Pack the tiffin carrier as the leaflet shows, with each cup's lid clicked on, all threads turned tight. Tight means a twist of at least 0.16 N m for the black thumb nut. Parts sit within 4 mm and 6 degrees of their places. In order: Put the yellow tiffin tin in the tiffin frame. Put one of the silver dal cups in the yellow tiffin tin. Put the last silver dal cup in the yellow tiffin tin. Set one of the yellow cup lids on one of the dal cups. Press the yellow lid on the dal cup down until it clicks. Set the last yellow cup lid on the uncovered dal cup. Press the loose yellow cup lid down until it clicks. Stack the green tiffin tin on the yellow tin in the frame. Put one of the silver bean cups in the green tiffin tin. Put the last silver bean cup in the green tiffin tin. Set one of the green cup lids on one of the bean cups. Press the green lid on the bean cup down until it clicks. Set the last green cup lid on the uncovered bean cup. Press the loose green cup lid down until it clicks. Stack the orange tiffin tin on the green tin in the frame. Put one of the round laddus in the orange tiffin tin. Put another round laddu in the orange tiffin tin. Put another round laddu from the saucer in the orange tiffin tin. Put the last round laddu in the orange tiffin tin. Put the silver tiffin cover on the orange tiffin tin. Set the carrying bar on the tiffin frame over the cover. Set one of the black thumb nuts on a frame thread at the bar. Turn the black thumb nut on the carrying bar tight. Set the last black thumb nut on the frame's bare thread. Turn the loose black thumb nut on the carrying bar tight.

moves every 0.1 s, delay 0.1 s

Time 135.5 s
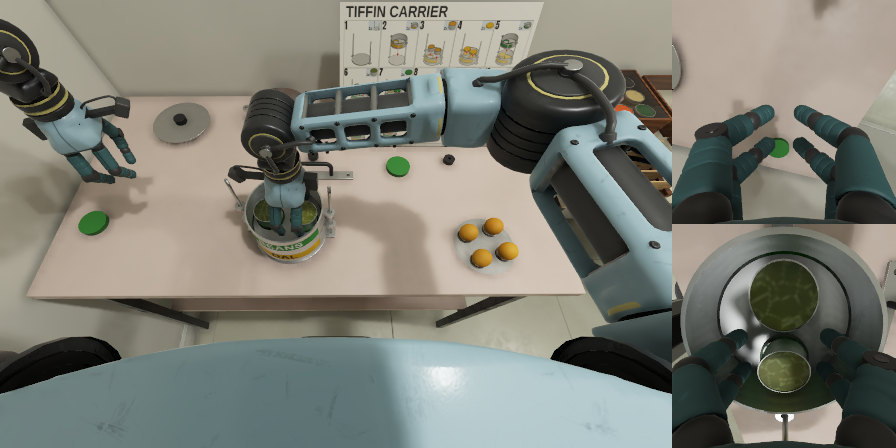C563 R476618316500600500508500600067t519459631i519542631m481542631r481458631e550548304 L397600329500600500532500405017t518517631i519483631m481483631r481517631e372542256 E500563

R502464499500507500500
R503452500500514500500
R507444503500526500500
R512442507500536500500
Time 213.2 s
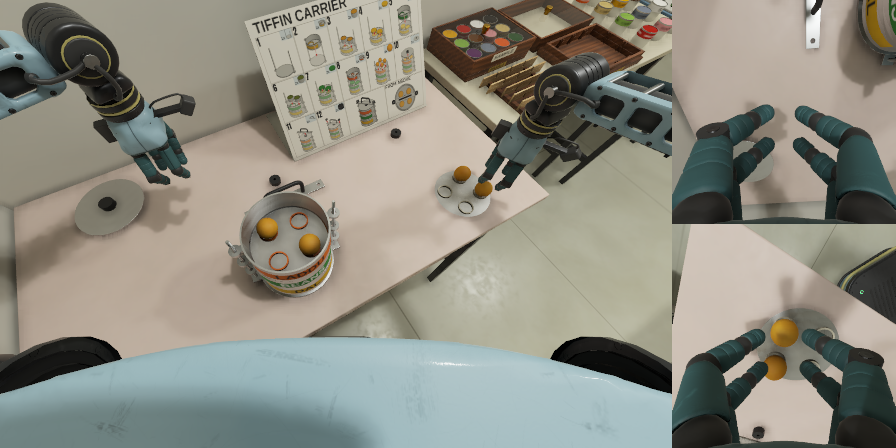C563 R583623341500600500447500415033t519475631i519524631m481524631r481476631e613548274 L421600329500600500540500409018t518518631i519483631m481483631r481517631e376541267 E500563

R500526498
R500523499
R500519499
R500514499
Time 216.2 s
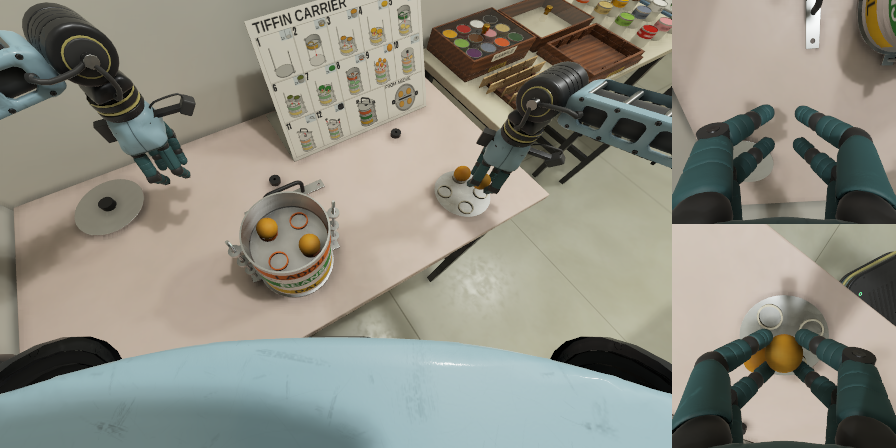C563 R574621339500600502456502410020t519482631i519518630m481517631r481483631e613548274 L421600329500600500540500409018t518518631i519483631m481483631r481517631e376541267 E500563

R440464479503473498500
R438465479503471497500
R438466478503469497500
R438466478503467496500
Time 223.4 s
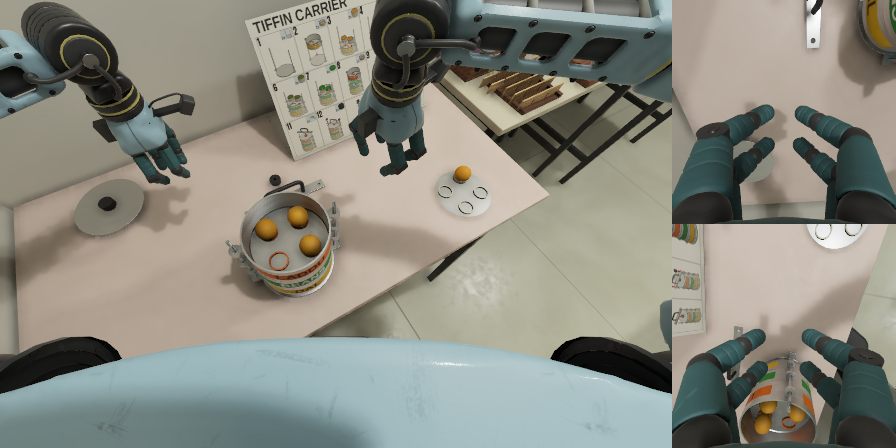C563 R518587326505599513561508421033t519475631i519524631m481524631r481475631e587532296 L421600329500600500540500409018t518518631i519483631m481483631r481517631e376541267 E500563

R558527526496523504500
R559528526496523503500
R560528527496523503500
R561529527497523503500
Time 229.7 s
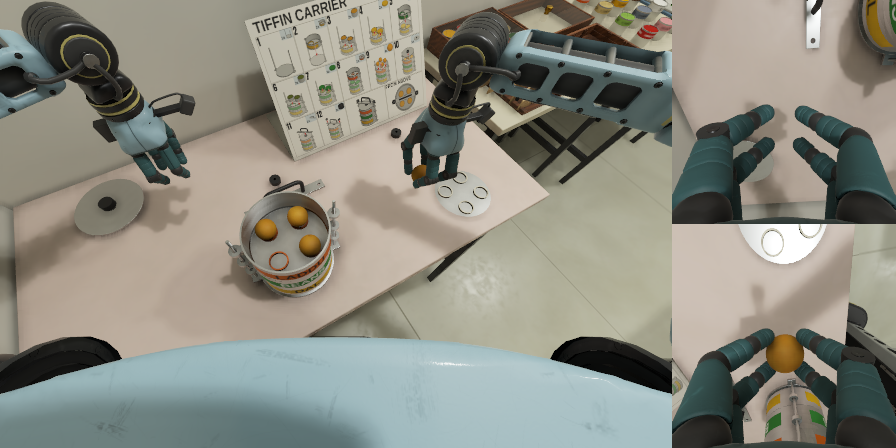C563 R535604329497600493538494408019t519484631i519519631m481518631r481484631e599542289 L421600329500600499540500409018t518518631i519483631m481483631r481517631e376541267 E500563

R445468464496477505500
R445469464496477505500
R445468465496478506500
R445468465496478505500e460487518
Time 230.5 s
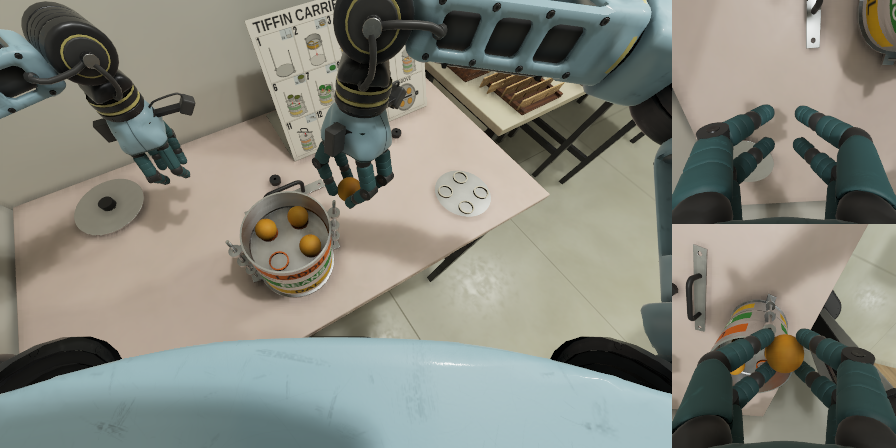C563 R497582305493598482579494439019t519484631i519519631m481518631r481484631e574534301 L422600329500600500540500409018t518518631i519483631m481483631r481517631e377541267 E500563

R444484464497483506500
R449497466498485505500
R457511471498488505500
R468527478499490504500
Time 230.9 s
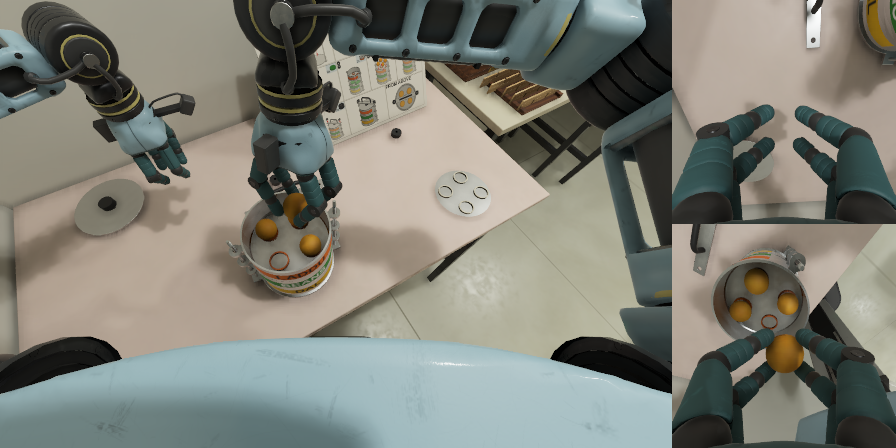C563 R479578294492597478589497455019t519484631i519519631m481517631r481484631e558533304 L422600329500600500540500409018t518518631i519483631m481483631r481517631e377541267 E500563

R479537486499492504500
R489538492499494503500
R496533496
R499522497
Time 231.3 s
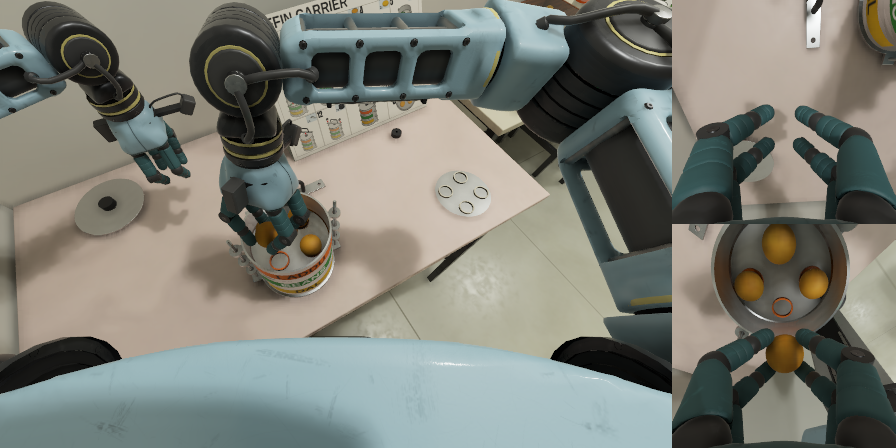C563 R472589289491597476593499463019t519484631i519519631m481517631r481484631e553539304 L422600329500600500540500409018t518518631i519483631m481483631r481517631e377541267 E500563

R500511498
hold
hold
hold
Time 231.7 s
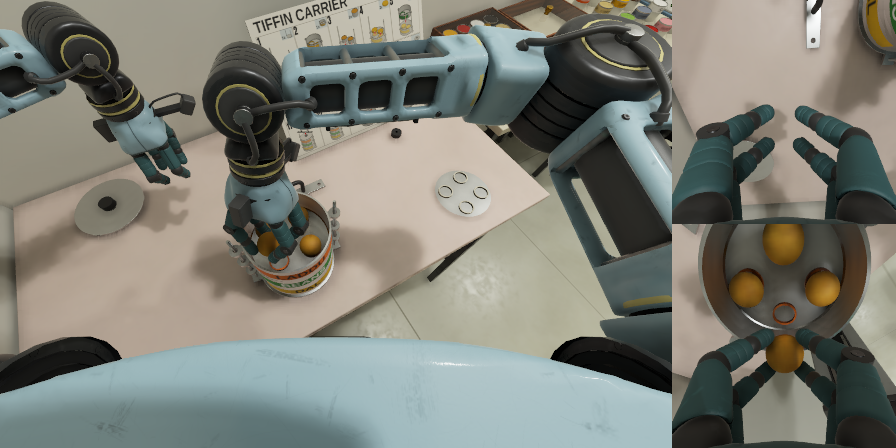C563 R472593289491597476593500464019t519484631i519519631m481517631r481484631e553541304 L422600329500600500540500409018t518518631i519483631m481483631r481517631e377541267 E500563

hold
hold
R502499499
hold
R502500499
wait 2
R501506499
R501513500
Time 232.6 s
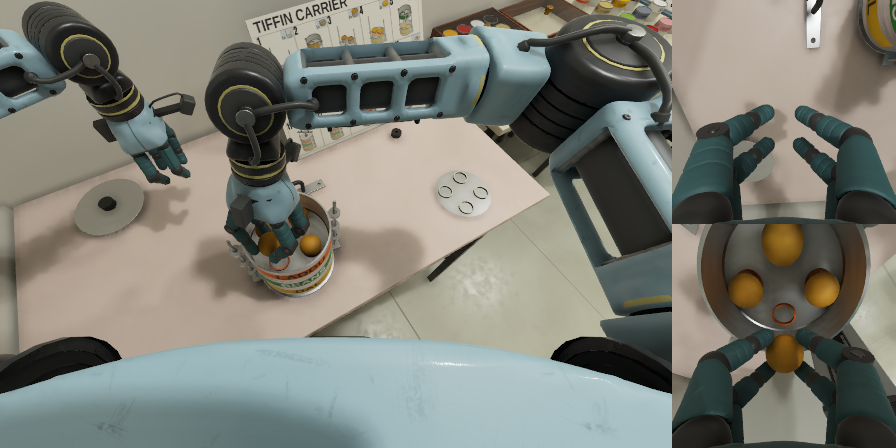C563 R472594289491597476593500464019t519484631i519519631m481517631r481484631e554541304 L422600329500600500540500409018t518518631i519483631m481483631r481517631e377541267 E500563

R501522500
R501527500
R502528499
R501525499
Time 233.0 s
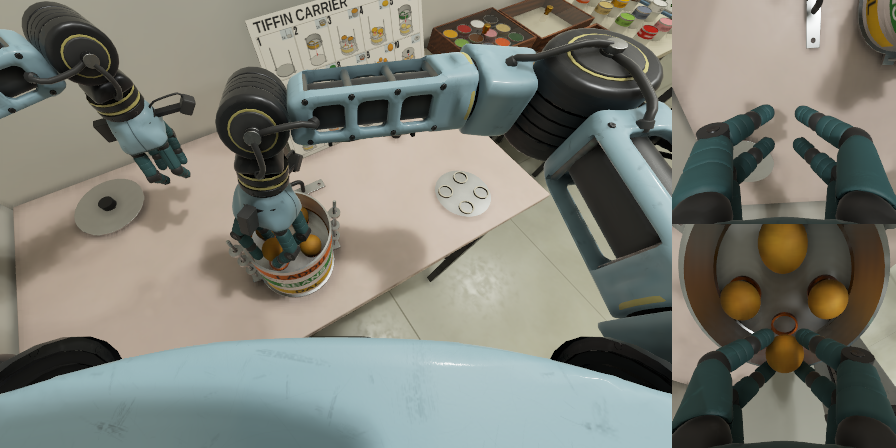C563 R472601289491597475593500464019t519484631i519519631m481517631r481484631e553545305 L422600329500600500540500409018t518518631i519483631m481483631r481517631e377541267 E500563

R501521499
R501515499
R501509499
Rt500502499i500495498m500497499r500503499
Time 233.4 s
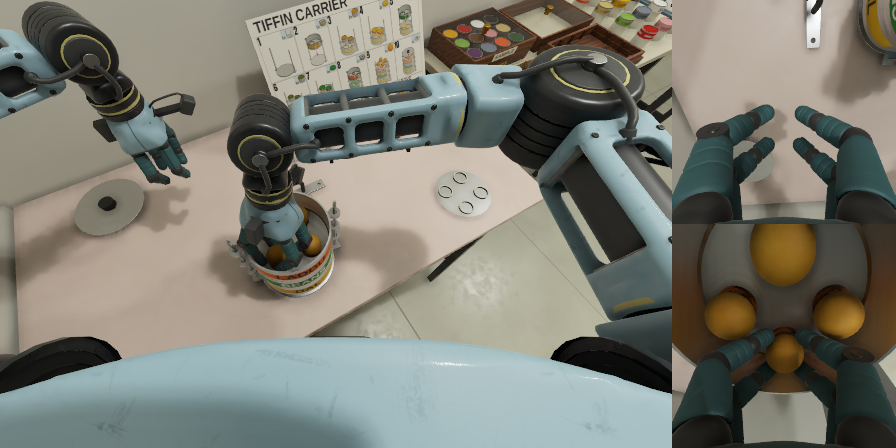C563 R472607289491597476593500464019t519484631i519519631m481517631r481484631e553547304 L422600329500600500540500409018t518518631i519483631m481483631r481517631e377541267 E500563

R501501499t500501500i500498500m500499500r500501500
Rt500499500i500501500m500501500r500499500
Rt500497500i500503500m500503500r500497500
R501500499t500496500i500504500m500504500r500496500
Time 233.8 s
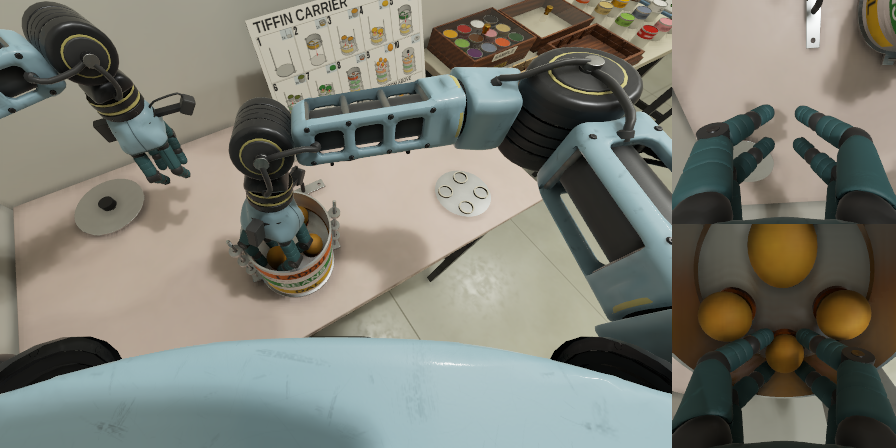C563 R472608289491597476593500464022t519482631i519520631m481519631r481483631e553547305 L422600329500600500540500409018t518518631i519483631m481483631r481517631e377541267 E500563

hold
Rt500497500
Rt500497500i500503500r500498500
hold
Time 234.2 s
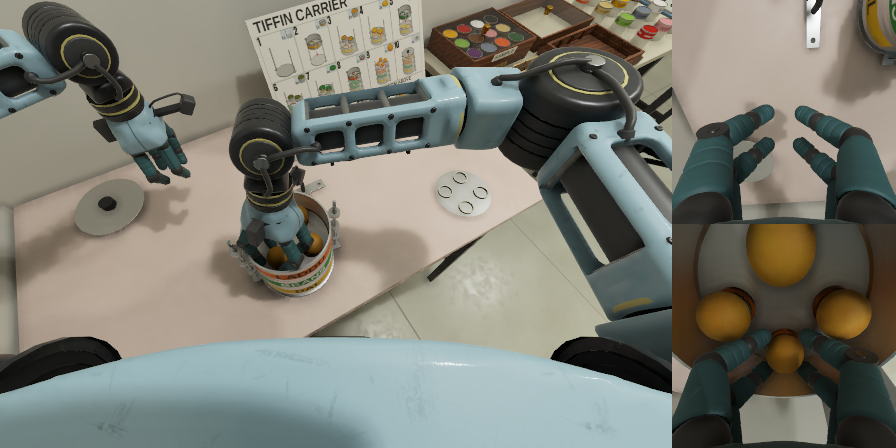C563 R472608289491597476593500464025t519480630i519522631m481521631r481480631e553547305 L422600329500600500540500409018t518518631i519483631m481483631r481517631e377541267 E500563

Rt500497501m500502500r500498500
Rt500497501i500503500
Rt500497501r500497500
Rm500503500
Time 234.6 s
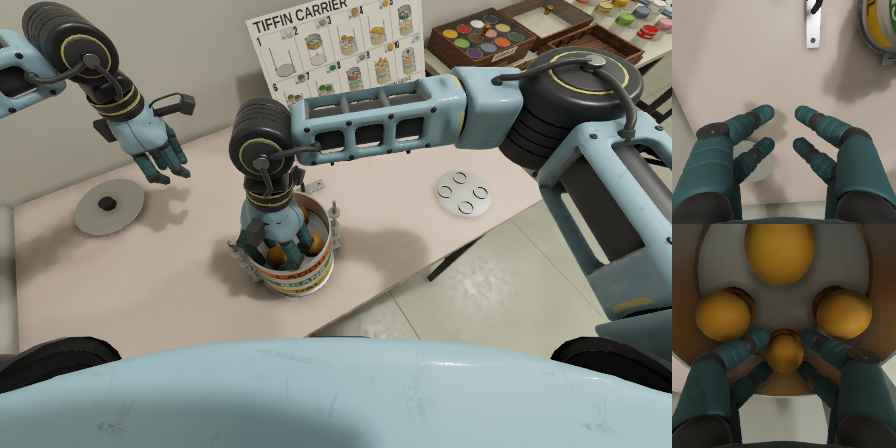C563 R472608289491597476593500464027t519479631i519523631m481521631r481480631e553547305 L422600329500600500540500409018t518518631i519483631m481483631r481517631e377541267 E500563

Rt500497500
hold
R501497499t500497501i500503501 L497500499500499500500t501504500i500495499m500495500r500505500
R501489499501500500500 L489503500500497500500
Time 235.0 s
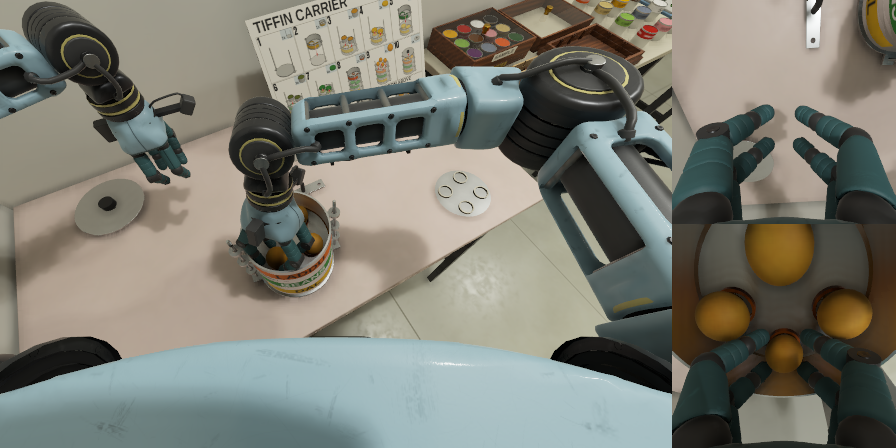C563 R472607289491597476593500464029t519478631i519523631m481521630r481479631e553547305 L421600329500600500541500409020t518518631i519483631m481482631r481518631e377541267 E500563

R501477499m500503501r500497501 L477506500500492500500
R501463499502500499500t501500500i500499500m500500501r500499500 L464509500500487500500t500502500i500498500
R505455499502500499500t500501499i500498499m500499500 L452512500500480500500
R511453501503500499500i500497500 L443515501501473501500
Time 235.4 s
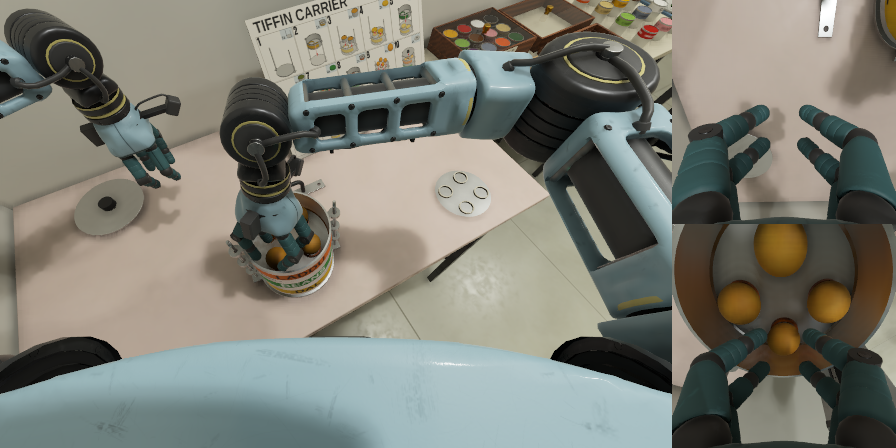C563 R472598289491597478593500464031t519477631i519524631m481523631r481477631e554542304 L411603329501600499552499414027t519522631i519479631m481478631r481522631e375543263 E500563

R520459504503500499500i500498500m500499500 L437516502501468501500
R531467507503500499500 L435517502500465501500
R542477509504500498500 L434517502500464501500
R551487512504500498500 L434518501500464501500
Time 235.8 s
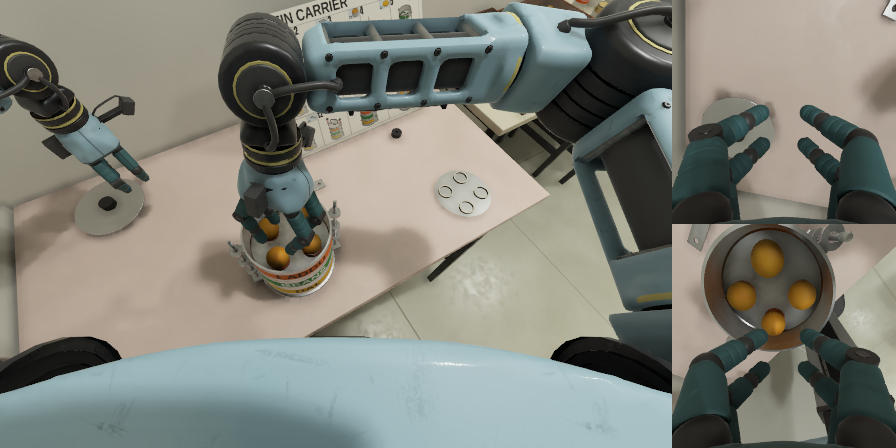C563 R479587291492598481593501463029t519478631i519523631m481522631r481478631e559537304 L393608331501600500576499435028t519522631i519478631m481478631r481522631e373544258 E500563

R558497514505500497500 L437519501501467501500
R563506515505500497500 L441519500501473501500
R565512515506500497500 L451518501501480501500
R566516515506500497500 L463517501e501501507
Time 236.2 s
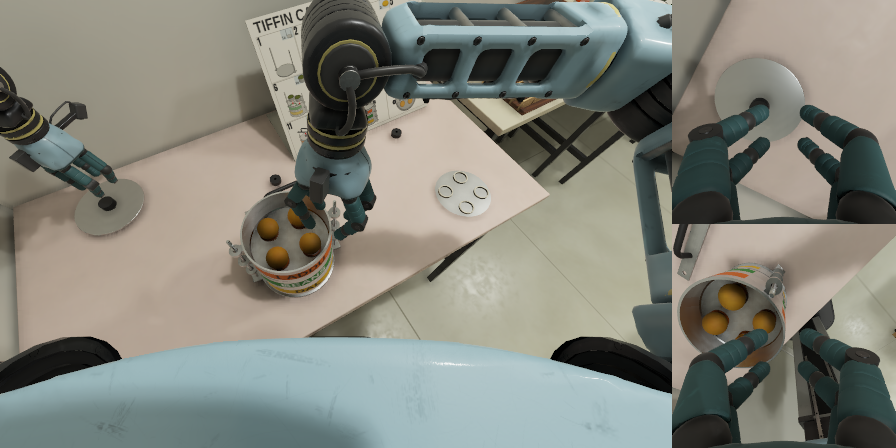C563 R500586297494599488593501463029t519478631i519522631m481522631r481478631e579536300 L371615331501600500595499468028t519522631i519478631m481478631r481522631e372546256 E500563

R566518516506499497500 L477513501500494501500e502499507
R566519515506499497500 L488507500
R566520515505500497500e550506465
R566520515505500497500
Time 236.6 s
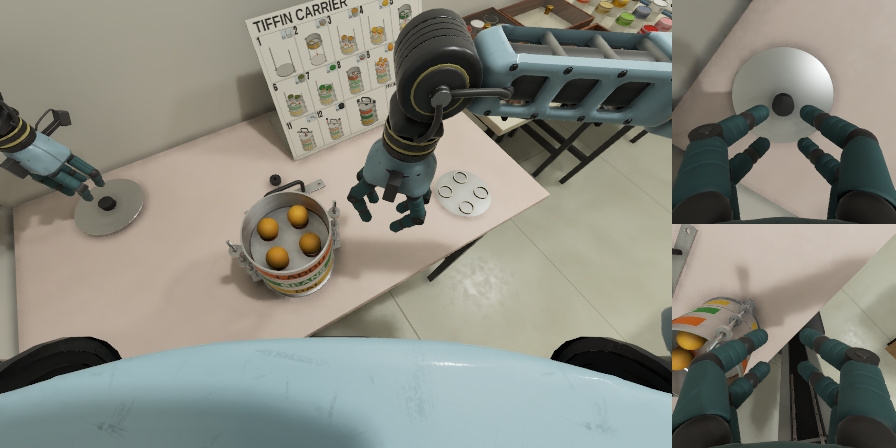C563 R518591302496600494593501464029t519478631i519522631m481522631r481478631e593538293 L365619331501600500596499473028t519522631i519478631m481478631r481522631e372546257 E500563

R564519515505500497500
R559518514504500497500
R551516511503500497500
R540513509502500498500
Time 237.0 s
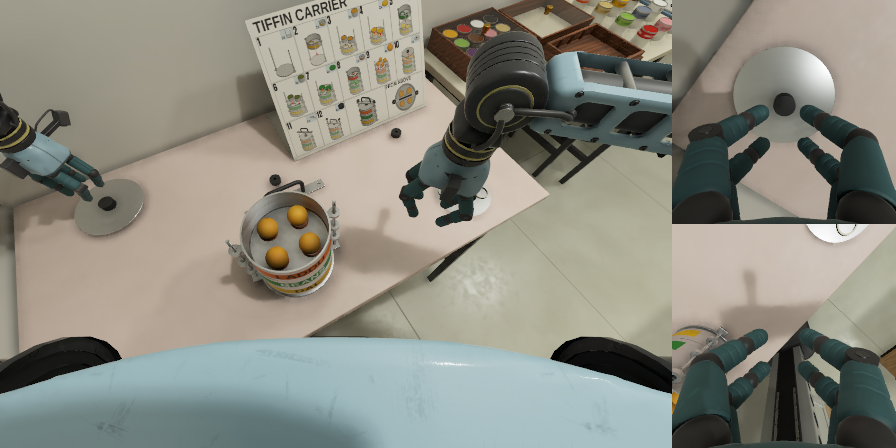C563 R537597307498600498593501464029t519478631i519522631m481522631r481478631e608541280 L364619332500600500596500473028t519522631i519478631m481478631r481522631e372546257 E500563

R528509506
hold
hold
hold
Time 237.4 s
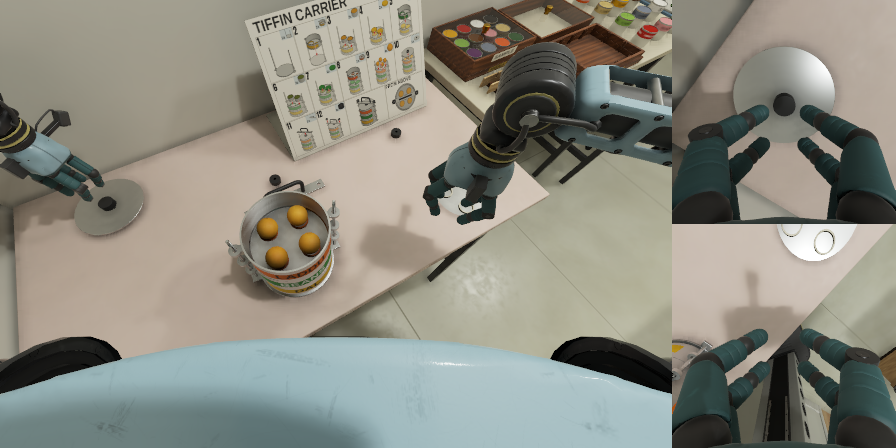C563 R546600309500600500593500464029t519478631i519522631m481522631r481478631e614543273 L364619332500600500596500473028t519522631i519478631m481478631r481522631e372546257 E500563

hold
R501500499
L501500499
L501506499
L501513499
L501522499
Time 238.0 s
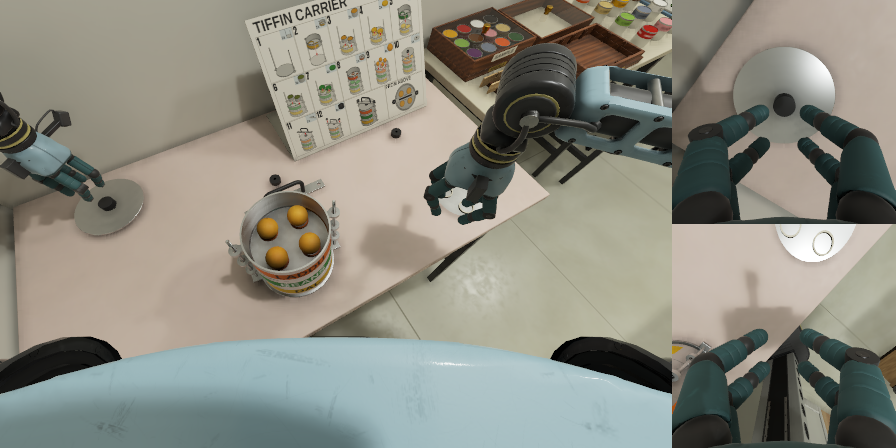C563 R546600309500600500593500464029t519478631i519522631m481522631r481478631e614543273 L364620332500600500596500473028t519522631i519478631m481478631r481522631e372546258 E500563

L501527500
L501528499
L501525500501500501500
L501520499
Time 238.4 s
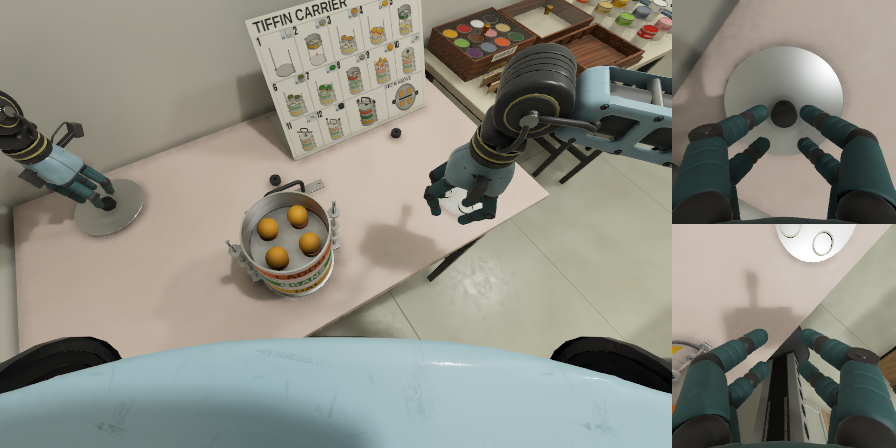C563 R546600309500600500593500464029t519478631i519522631m481522631r481478631e614543273 L364628332500600499596499473028t519522631i519478631m481478631r481522631e373548260 E500563

L501516499
hold
hold
hold
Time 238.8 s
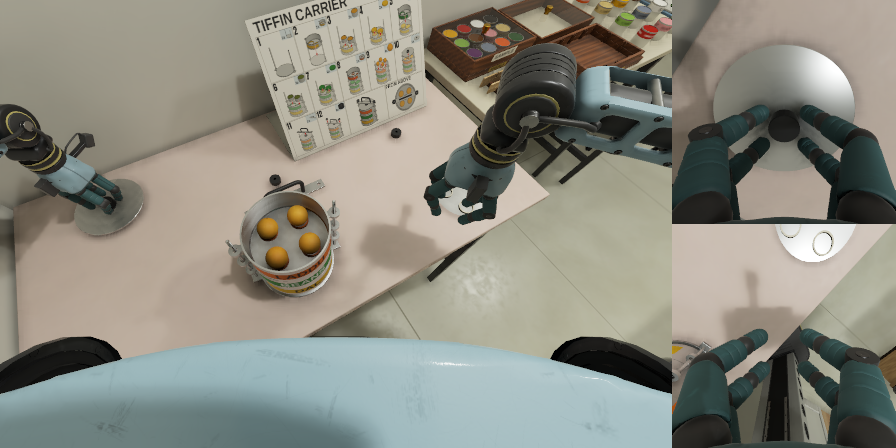C563 R546600309500600500593500464029t519478631i519522631m481522631r481478631e614543273 L365634332500600500596500473028t519522631i519478631m481478631r481522631e374549261 E500563

Lt500496500i500504500m500504500r500496500
hold
Lt500496500i500504500m500504500r500496500
Lt500496500i500504500m500504500r500496500
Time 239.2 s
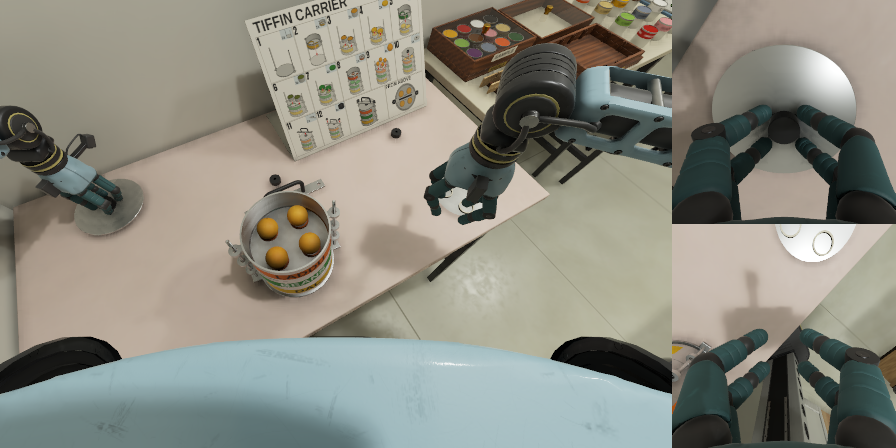C563 R546600309500600500593500464029t519478631i519522631m481522631r481478631e614543273 L365634332500600500596500473021t519519631i519482631m481481631r481519631e374549261 E500563

Lt500496500i500504500m500504500r500496500
Lt500496500i500504500m500504500r500496500
Lt500496500i500504500m500504500r500496500
Lt500496500i500504500m500504500r500496500
Lt500496500i500504500m500504500r500496500
Lt500501500i500502500m500499500r500501500
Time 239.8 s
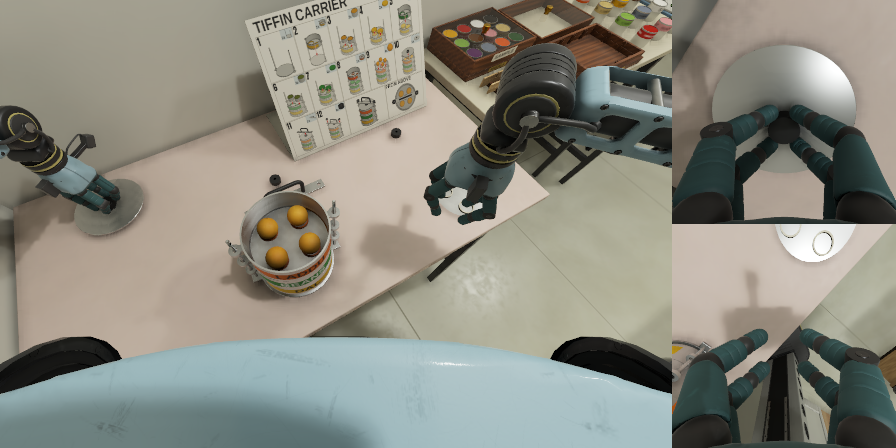C563 R546600309500600500593500464029t519478631i519522631m481522631r481478631e614543273 L365634332500600500596500473008t519512631i519488631m481486631r481514631e374549261 E500563

Lt500497499i500505498m500505498r500495498
L500500499t500493497i500511495m500511495r500489495
Lt500490495i500515493m500516493r500484493
hold
Lt499492497i500513494r500486494
hold
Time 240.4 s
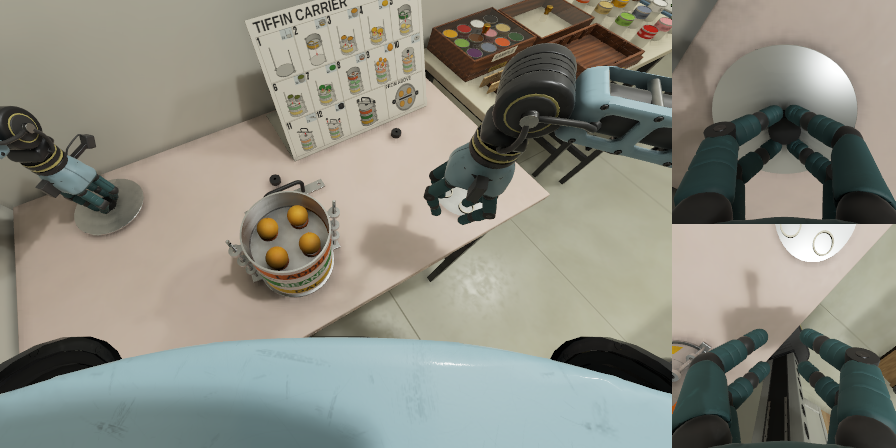C563 R546600309500600500593500464029t519478631i519522631m481522631r481478631e614543273 L364634332500600500596500473001t519508629i519491630m481491629r481510630e374549261 E500563

hold
L501490499i500513494r500486494
L502480499
L509471500500502500500
L519467500500504500500
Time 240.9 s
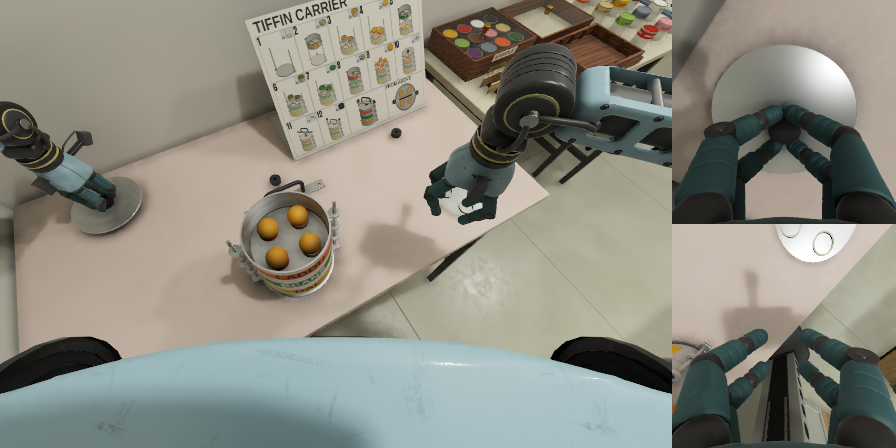C563 R546600309500600500593500464029t519478631i519522631m481522631r481478631e614543273 L365631332500600500596500473001t519508629i519491630m481491629r481510630e374549260 E500563

L534465502500508500500
L548465503500511500500
L559467504500514500500
L565469504500517500500
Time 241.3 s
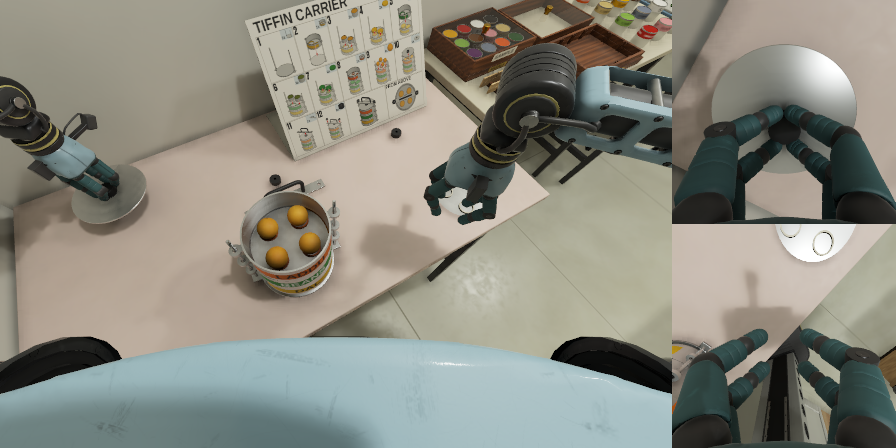C563 R546600309500600500593500464029t519478631i519522631m481522631r481478631e614543273 L378619333499600501593501462001t519508629i519491630m481491629r481510630e373546258 E500563

L569471504500519499500
L570472503499520499500e507492519
L571473501499521499500e510491521
L571473498499522500500e510490522
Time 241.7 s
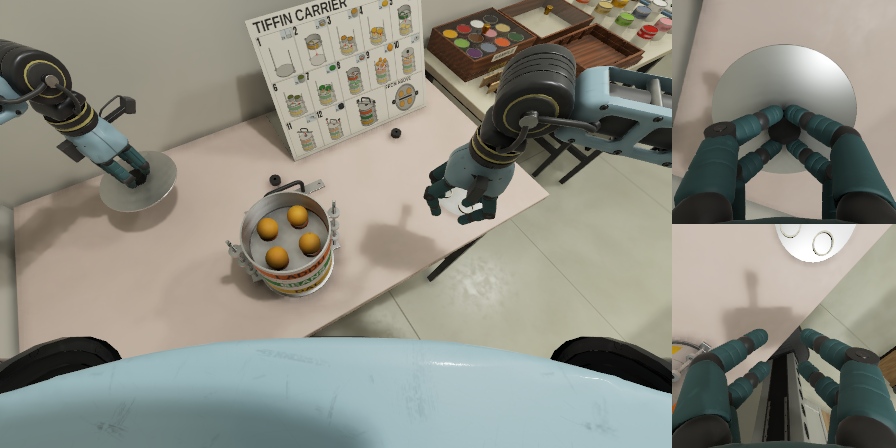C563 R546600309500600500593500464029t519478631i519522631m481522631r481478631e614543273 L397611334500600500584501446001t519508629i519491630m481491629r481510630e374545261 E500563

L570473493500523500500e512491524
L569473489500524500500e511491521
L568473483500524499500e513489522
L566473479499524499500e514489522
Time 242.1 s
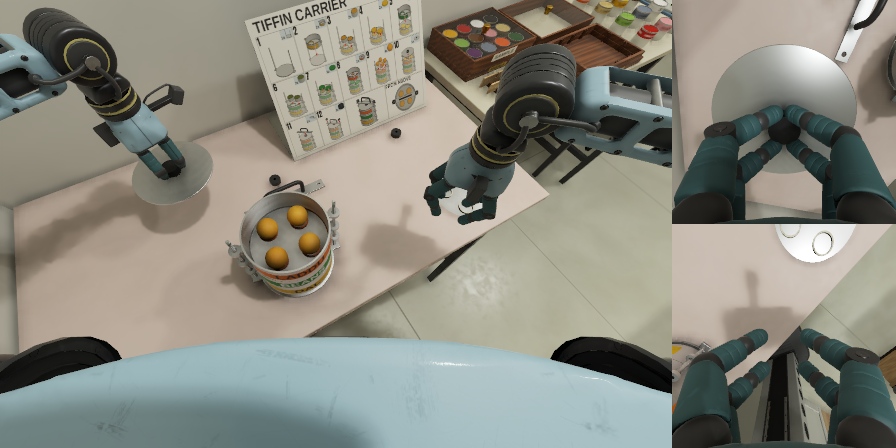C563 R546600309500600500593500464029t519478631i519522631m481522631r481478631e614543273 L422601332499600501565501424001t519508629i519491630m481491629r481510630e378540270 E500563

L565472474499524499500
L563473470499523500500
L561473465500522499500
L559474461500522499500
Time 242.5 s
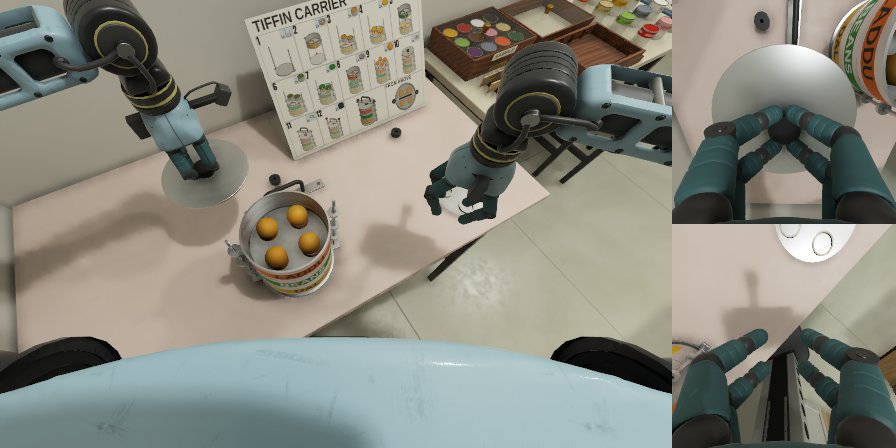C563 R546600309500600500593500464029t519478631i519522631m481522631r481478631e613542273 L443592323499600501543501410001t519508629i519491630m481491629r481510630e382536276 E500563

L558475458499521499500
L556476456499519500500
L555478457499517500500
L553482458499515499500e530483525
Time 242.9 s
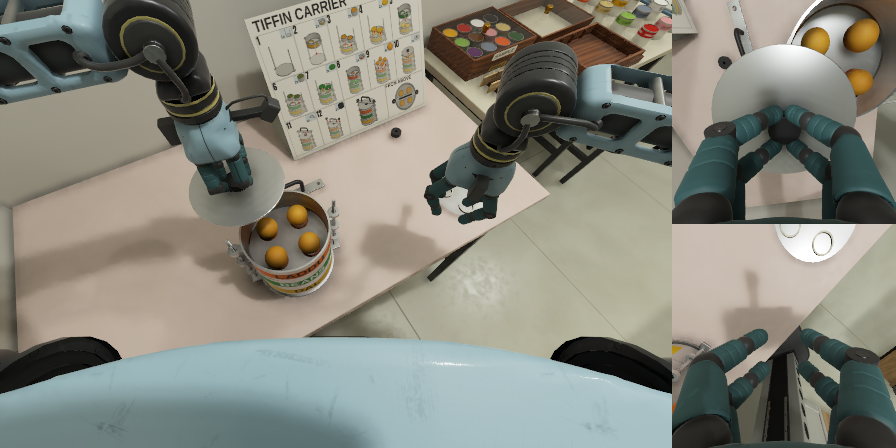C563 R546600309500600500593500464029t519478631i519522631m481522631r481478631e613542273 L461584310499600501522501402001t519508629i519491630m481491629r481510630e390532284 E500563

L545489463499512499500
L536496470499509499500
L524506480
L513513489
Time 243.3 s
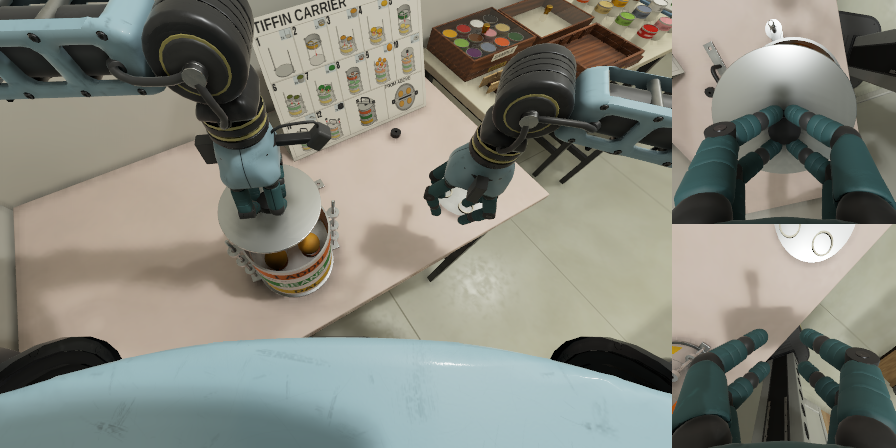C563 R546600309500600500593500464029t519478631i519522631m481522631r481478631e613543273 L474582300499600501510501401001t519508629i519491630m481491629r481510630e398528291 E500563

L505513495
hold
hold
hold
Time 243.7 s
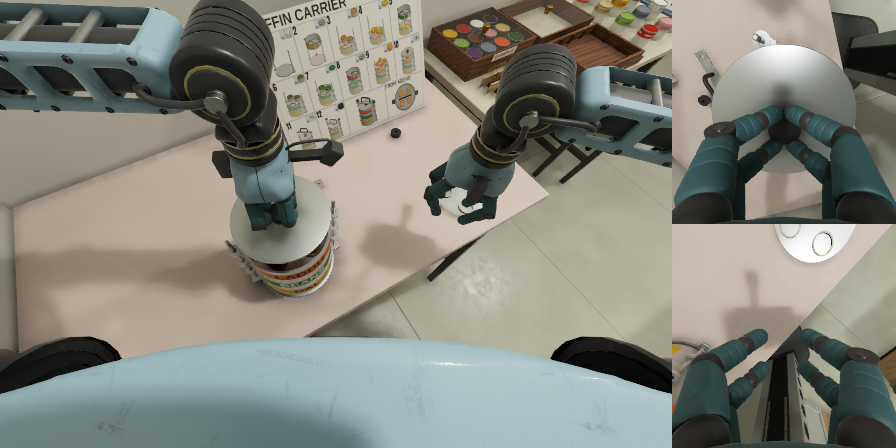C563 R546600309500600500593500464029t519478631i519522631m481522631r481478631e613543273 L476586299500600500510500400001t519508629i519491630m481491629r481510630e400530292 E500563

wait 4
L499500499
hold
hold
L499507499
L499515499
L499522499
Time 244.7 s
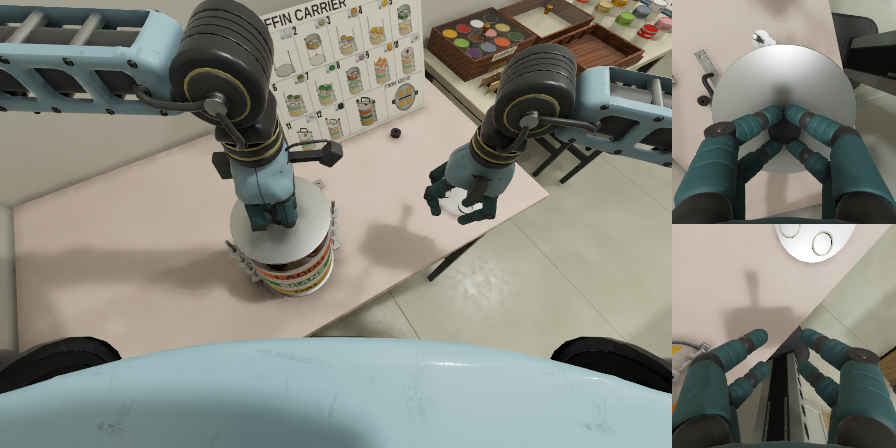C563 R546600309500600500593500464029t519478631i519522631m481522631r481478631e613543273 L475586299500600500510500401001t519508629i519491630m481491629r481510630e399530292 E500563

L499524499
L499522499
L499518499
hold
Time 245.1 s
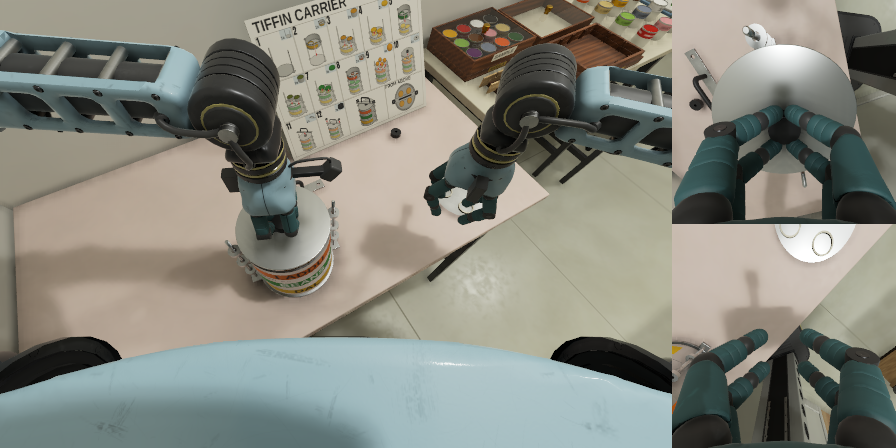C563 R546600309500600500593500464029t519478631i519522631m481522631r481478631e613543273 L475595299500600500510500400001t519508629i519491630m481491629r481510630e399535292 E500563

L499505499
Lt499498498i500507496m500507497r500492496
Lt499506501i500496500m500497500r500503500
Lt499512501i500489501m500489501r500510501
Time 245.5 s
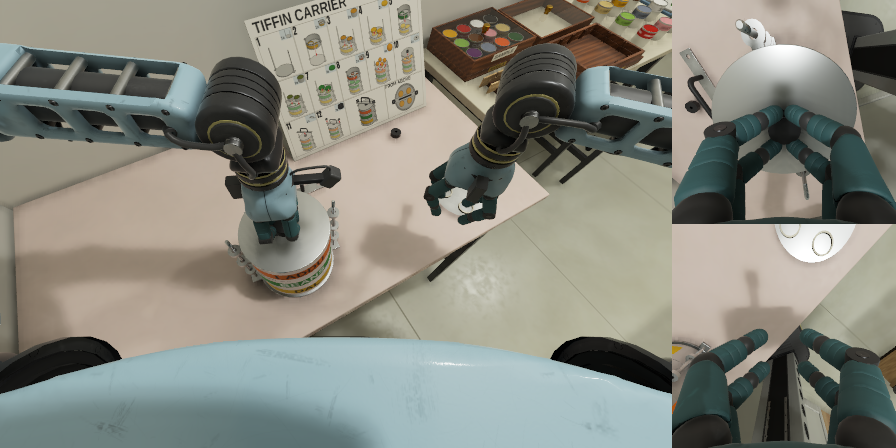C563 R546600309500600500593500464029t519478631i519522631m481522631r481478631e613543273 L475597299500600500510500401002t519509629i519491630m481490629r481511630e399535292 E500563

Lt499512502i500487502m500488502r500511501
Lt500510501i500488501m500489501r500510501
L500500499t500504501i500495501m500495501r500505501
Lt500501500i500499500m500499500r500501500
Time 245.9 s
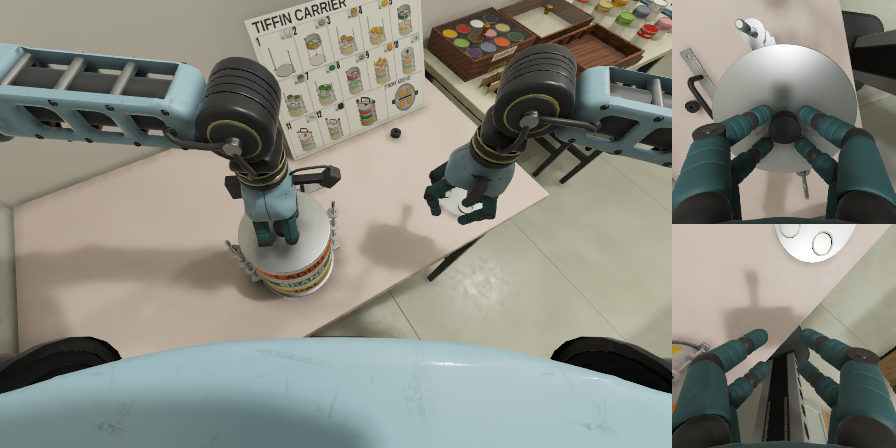C563 R546600309500600500593500464029t519478631i519522631m481522631r481478631e613543273 L475597299500600500510500401027t519522631i519478631m481479631r481521631e399535292 E500563

Lt500499500
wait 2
L500492499500502500500
L500484500t500499500i500501500r500499500
L500480504500503500500t500496499i500506499m500506499r500494499
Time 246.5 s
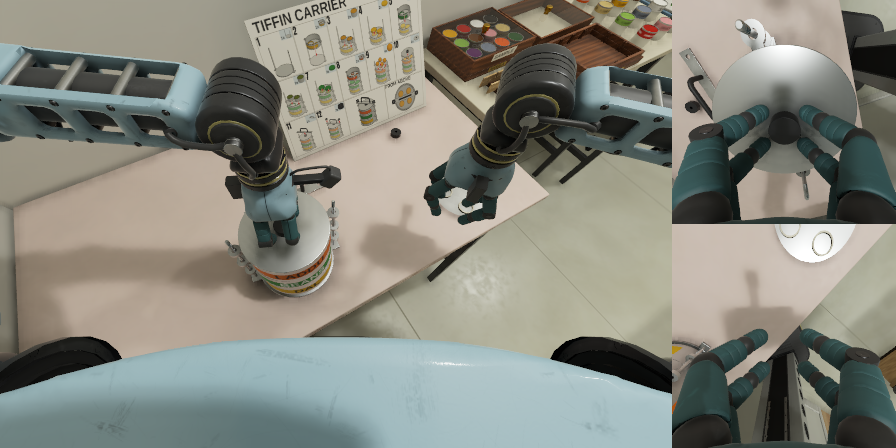C563 R546600309500600500593500464029t519478631i519522631m481522631r481478631e613543273 L475596299500600500509500400027t519521631i519478631m481479631r481522631e399534292 E500563

L501481511500504500500t500499500i500501500m500501500r500499500
L503486523500506500500e504493502
L505490536500508500500
L506494549500511500500r500501500
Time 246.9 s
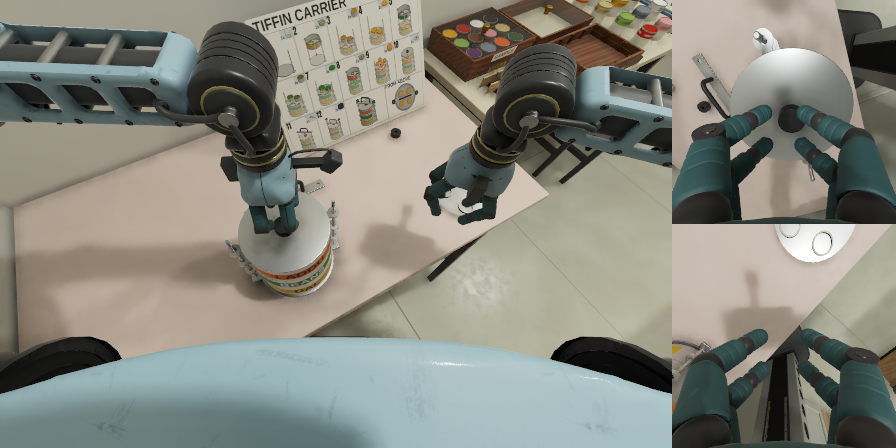C563 R546600309500600500593500464029t519478631i519522631m481522631r481478631e613543273 L476590304500600500504500400023t519520631i519480631m481480631r481520631e401532293 E500563

L507497559501514500500
L508498565501515500500
L508499566501515500500
L508500563501514500500
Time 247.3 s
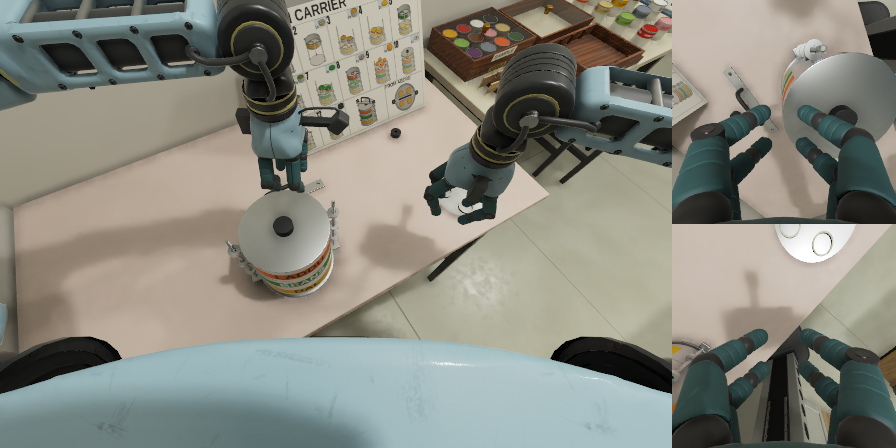C563 R546600309500600500593500464029t519478631i519522631m481522631r481478631e613543273 L478589323500600499489499401024t519520631i519480631m481480631r481520631e408534297 E500563

L507501557501512500500
L505501546502509500500
L504501534502506500500
L502500520
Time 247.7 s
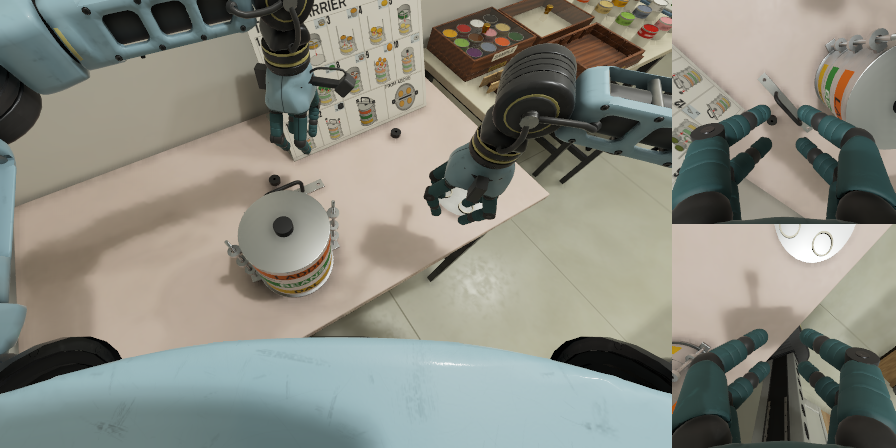C563 R546600309500600500593500464029t519478631i519522631m481522631r481478631e613543272 L481589341499600499477499403024t519520631i519480631m481480631r481520631e416535301 E500563

hold
hold
hold
hold
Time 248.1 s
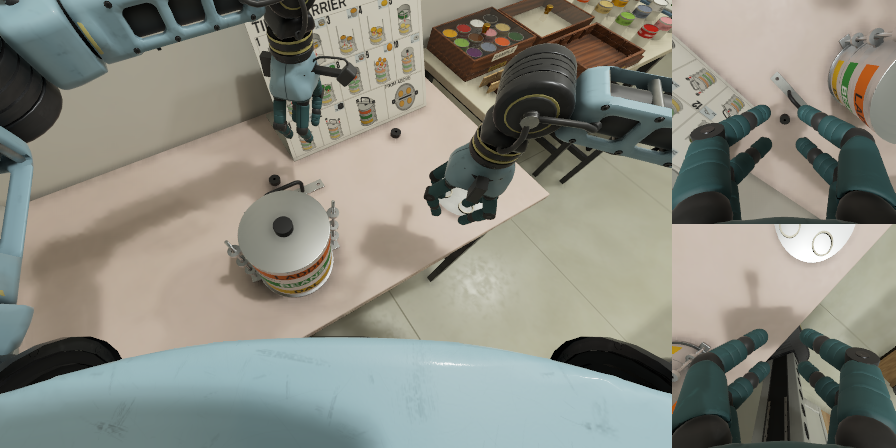C563 R546600309500600500593500464029t519478631i519522631m481522631r481478631e613543273 L481589344499600500475500403024t519520631i519480631m481480631r481520631e418535301 E500563

B500499501
B501495506
B502488517
B503479529
